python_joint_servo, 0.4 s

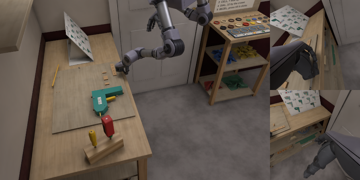R joints -29 1 136 -157 91 -165, 222 -64 1049, -37 43 -82, 92 6 -39, 96, tips 15 -12 123, 26 105 124, 5 106 125, -16 106 122, -40 102 103. L joints -46 20 113 17 -29 -2, 207 338 879, 0 -1 -100, -99 17 0, 0, tips 16 -36 108, 21 -54 110, 5 -44 68, -12 -41 60, -27 -39 55. Torso joints 730. Base. Camera -633 1236 1846, 47 -56 -68, -79 -61 -4
right.servo_j([-0.503, 0.023, 2.379, -2.733, 1.585, -2.882])
right.gripper.move(0.096)
right.move_thumb(0.015, -0.012, 0.123)
right.move_index(0.026, 0.105, 0.124)
right.move_middle(0.005, 0.106, 0.125)
right.move_ring(-0.016, 0.106, 0.122)
right.move_little(-0.040, 0.102, 0.103)
left.servo_j([-0.800, 0.354, 1.976, 0.298, -0.512, -0.036])
left.gripper.move(0.000)
left.move_thumb(0.016, -0.036, 0.108)
left.move_index(0.021, -0.054, 0.110)
left.move_middle(0.005, -0.044, 0.068)
left.move_ring(-0.012, -0.041, 0.060)
left.move_little(-0.027, -0.039, 0.055)
torso.move(0.730)
base.move(0.000, 0.000, 0.000)

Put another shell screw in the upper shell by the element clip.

right.servo_j([-0.504, 0.021, 2.379, -2.735, 1.584, -2.884])
left.servo_j([-0.822, 0.398, 1.994, 0.288, -0.502, 0.020])
left.move_thumb(0.016, -0.037, 0.108)
left.move_index(0.022, -0.052, 0.108)
left.move_middle(0.005, -0.044, 0.069)
left.move_ring(-0.011, -0.041, 0.060)
left.move_little(-0.027, -0.038, 0.056)
